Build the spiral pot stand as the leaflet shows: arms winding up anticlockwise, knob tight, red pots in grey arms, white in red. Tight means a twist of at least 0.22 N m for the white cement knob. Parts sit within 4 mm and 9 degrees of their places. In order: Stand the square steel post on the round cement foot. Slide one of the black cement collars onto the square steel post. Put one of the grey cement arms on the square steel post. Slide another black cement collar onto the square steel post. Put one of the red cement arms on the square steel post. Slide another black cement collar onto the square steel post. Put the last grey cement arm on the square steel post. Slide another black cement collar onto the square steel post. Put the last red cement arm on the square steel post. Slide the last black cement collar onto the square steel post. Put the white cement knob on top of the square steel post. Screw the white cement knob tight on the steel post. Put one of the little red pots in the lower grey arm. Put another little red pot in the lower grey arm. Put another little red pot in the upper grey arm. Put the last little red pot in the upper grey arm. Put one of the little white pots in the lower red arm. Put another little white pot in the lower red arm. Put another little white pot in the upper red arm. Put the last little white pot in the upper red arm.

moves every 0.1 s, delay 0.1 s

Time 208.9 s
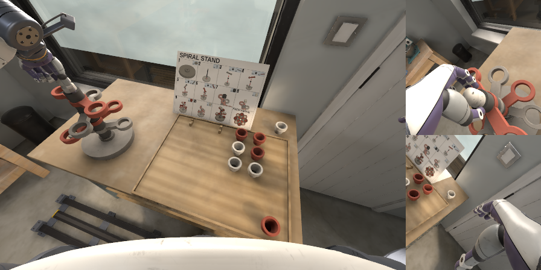C552 R611560294500600500498500600096t515488623i521606624m504606625r487607622l472604602e637568215 L388573354503600502578499438036t515479624i524428625m507428625r490460566l479461559e366551269 E500552

L500500500500504500500t500497500i499501500m500502500
L500501500500509500500t501486497i499506499m499507498r500500498l500500499
L500501500500525500500t501479494i499510498m499510496r500500497l500500497
L500501500501542501500t500489497i500505499m500505498
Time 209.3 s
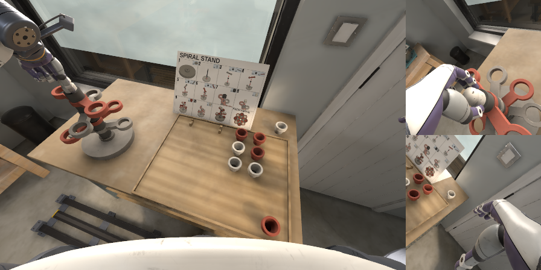C552 R611560294500600500498500600096t515488623i521606624m504606625r487607622l472604602e637568215 L388573354503600502569499427028t516474624i524431625m506431625r490460565l479460558e365551266 E500552

L500501500502553501500t500488497i499507499m500506498r500500497
L500500500502555501500t500488497r500500497l501499498
L500500500502556501500t501486497m500507498l501499498
L500501500502556501500t501485496i499508498m500508498r500500497l501499498
